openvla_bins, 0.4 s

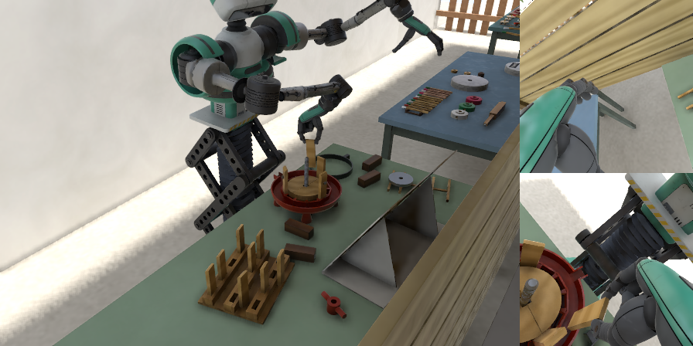R 177 -115 1585, 9 86 50, -94 -10 34, 14, tips 15 26 124, 16 66 125, 6 45 62, -10 42 56, -22 42 51. L 575 -436 1655, 3 85 52, -95 -14 28, 96, tips 15 32 111, 21 -125 111, 4 -125 113, -12 -126 108, -30 -122 88. Base. Camera 1695, -3 -86 -52

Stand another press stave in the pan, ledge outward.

129 136 134 128 124 127 0 128 128 128 128 128 128 128 128 128 128 128 128 128 128 128 128 128 128 128 128 128 255 128 128 128 128 128 128 128 128 128 128 128 128 128 128 128 128 128 128
